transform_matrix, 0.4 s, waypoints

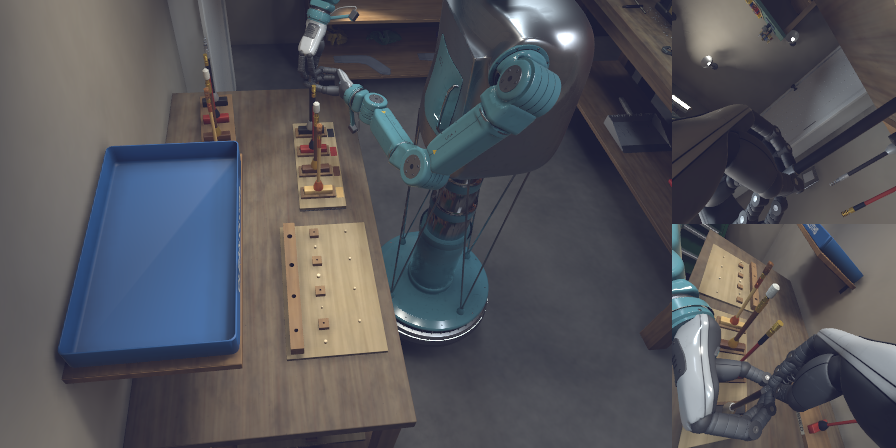R 433 -209 234, -1 0 -100, 59 81 0, 0, tips 13 42 122, 23 48 124, 5 58 126. L 437 -226 203, 97 -26 0, 26 96 -11, 4, tips 11 -20 126, 20 -38 112, 5 -41 110. Base. Camera 536 1050 1104, -10 -63 -77, -99 11 4
right matrix: -0.809 0.588 -0.007 0.433 0.588 0.809 0.005 -0.209 0.009 -0.001 -1.000 0.234; gripper: 0.000; thumb: 0.013 0.042 0.122; index: 0.023 0.048 0.124; middle: 0.005 0.058 0.126
left matrix: -0.030 0.260 0.965 0.437 -0.109 0.959 -0.261 -0.226 -0.994 -0.113 0.000 0.203; gripper: 0.004; thumb: 0.011 -0.020 0.126; index: 0.020 -0.038 0.112; middle: 0.005 -0.041 0.110
base: 0.000 0.000 0.000

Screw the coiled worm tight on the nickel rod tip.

right matrix: -0.809 0.587 -0.006 0.433 0.587 0.809 -0.002 -0.208 0.004 -0.005 -1.000 0.234; thumb: 0.012 0.041 0.123; index: 0.023 0.049 0.124; middle: 0.006 0.059 0.126
left matrix: -0.030 0.257 0.966 0.436 -0.108 0.960 -0.259 -0.225 -0.994 -0.112 -0.001 0.203; gripper: 0.000; thumb: 0.011 -0.044 0.121; index: 0.018 -0.029 0.104; middle: 0.004 -0.033 0.102
